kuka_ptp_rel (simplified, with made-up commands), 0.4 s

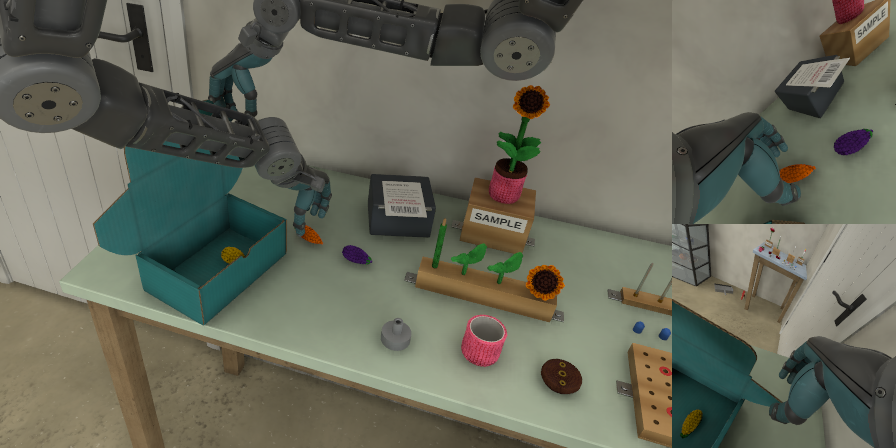R joints 20 5 -54 87 13 -66 24, 430 95 998, -17 0 -99, 83 54 -14, 39, tips 15 20 124, 21 74 126, 4 74 125, -12 75 122. L joints 24 25 -88 81 2 -29 41, 318 -5 829, 0 2 -100, -62 78 1, 52, tips 15 -13 125, 21 -80 125, 4 -80 125, -12 -81 122. Torso joints 629. Base. Camera -440 314 1452, 71 -35 -61, -40 -91 5

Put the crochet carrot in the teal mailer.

R: GRIP(39.4)
L: PTP_REL {A1 -2.27, A2 -3.27, A3 1.49, A4 -7.39, A5 -2.92, A6 4.05, A7 1.00}
L: GRIP(52.2)
